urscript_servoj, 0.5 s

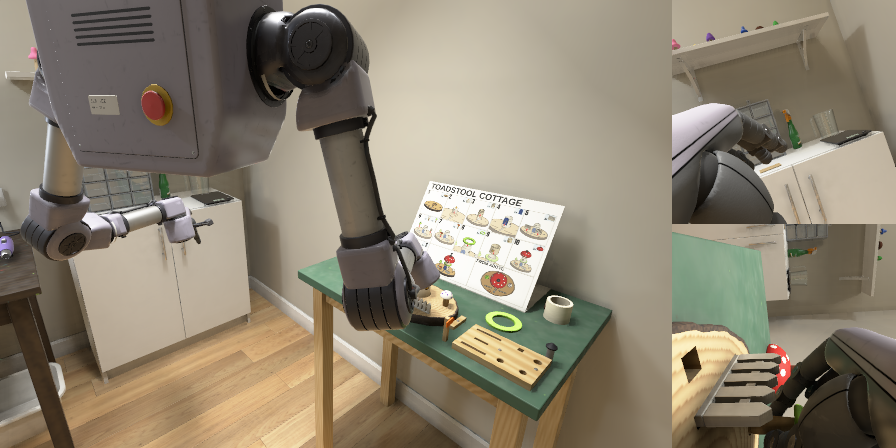R joints -9 15 97 72 -34 -115, 498 -261 49, 78 -8 -62, 29 92 25, 1, tips 14 35 124, 21 58 125, 5 45 62, -12 43 55, -28 40 51. L joints -10 24 100 127 44 -80, 500 453 108, 65 29 -70, -40 -66 -64, 96, tips 15 12 123, 26 -105 124, 5 -106 125, -16 -106 122, -40 -102 103. Torso joints 641. Base. Camera -450 -409 528, 89 31 -33, 33 -94 1
servoj([-0.1600, 0.2682, 1.6902, 1.2495, -0.5893, -2.0082]) # right
rq_move(252) # right
set_thumb([0.014, 0.035, 0.124]) # right
set_index([0.021, 0.058, 0.125]) # right
set_middle([0.005, 0.045, 0.062]) # right
set_ring([-0.012, 0.043, 0.055]) # right
set_little([-0.028, 0.040, 0.051]) # right
servoj([-0.1724, 0.4142, 1.7404, 2.2173, 0.7730, -1.4048]) # left
rq_move(0) # left
set_thumb([0.015, 0.012, 0.123]) # left
set_index([0.026, -0.105, 0.124]) # left
set_middle([0.005, -0.106, 0.125]) # left
set_ring([-0.016, -0.106, 0.122]) # left
set_little([-0.040, -0.102, 0.103]) # left
set_torso([0.641])
set_base([0.000, 0.000, 0.0000])

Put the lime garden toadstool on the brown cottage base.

rq_move(246) # right
set_thumb([0.014, 0.033, 0.124]) # right
set_index([0.021, 0.059, 0.125]) # right
set_ring([-0.012, 0.042, 0.056]) # right
set_little([-0.028, 0.041, 0.051]) # right
